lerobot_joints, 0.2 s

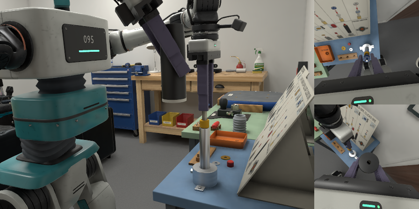R joints 137 51 -109 123 -75 67 -139, 443 -135 1132, 43 25 -87, 50 -86 0, 49. L joints 102 14 -90 83 -79 94 -118, 473 25 1023, 0 0 -100, -12 -99 0, 31. Torso joints 368. Base. Camera 580 -641 1167, -34 92 -20, 94 33 -4
{"right_j1.pos": 136.7, "right_j2.pos": 50.8, "right_j3.pos": -109.1, "right_j4.pos": 122.6, "right_j5.pos": -75.4, "right_j6.pos": 67.1, "right_j7.pos": -139.3, "right_grip.pos": 39, "left_j1.pos": 101.8, "left_j2.pos": 14.2, "left_j3.pos": -89.8, "left_j4.pos": 83.2, "left_j5.pos": -79.0, "left_j6.pos": 94.5, "left_j7.pos": -117.7, "left_grip.pos": 24, "t1.pos": 367.8, "forward.pos": 0.0, "left.pos": 0.0, "turn_left.pos": 0.0}

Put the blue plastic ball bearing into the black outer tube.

{"right_j1.pos": 136.8, "right_j2.pos": 50.9, "right_j3.pos": -109.0, "right_j4.pos": 122.6, "right_j5.pos": -75.3, "right_j6.pos": 67.2, "right_j7.pos": -139.3, "right_grip.pos": 31, "left_j1.pos": 101.8, "left_j2.pos": 14.3, "left_j3.pos": -89.8, "left_j4.pos": 83.3, "left_j5.pos": -79.0, "left_j6.pos": 94.5, "left_j7.pos": -117.6, "left_grip.pos": 28, "t1.pos": 367.9, "forward.pos": -0.1, "left.pos": 0.0, "turn_left.pos": 0.0}
